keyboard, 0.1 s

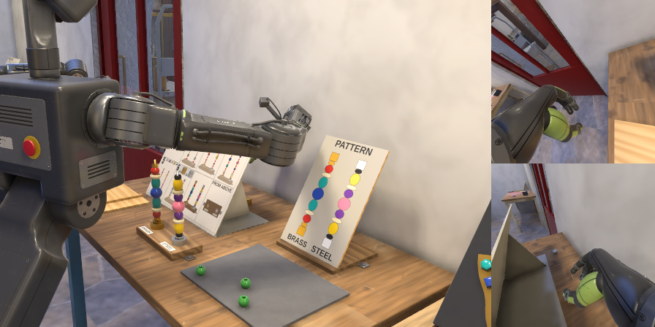R 28 389 1435, -61 79 6, 11 0 99, 20, tips 15 22 124, 16 72 125, 6 44 74, -9 40 66, -21 39 60. L -487 339 1630, 1 100 1, -31 1 -95, 25, tips 15 -27 125, 23 -67 125, 6 -66 126, -10 -40 66, -21 -39 60. Base. Camera 547, 0 27 96, 100 -2 0

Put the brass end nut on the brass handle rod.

R> d1 f16 w1
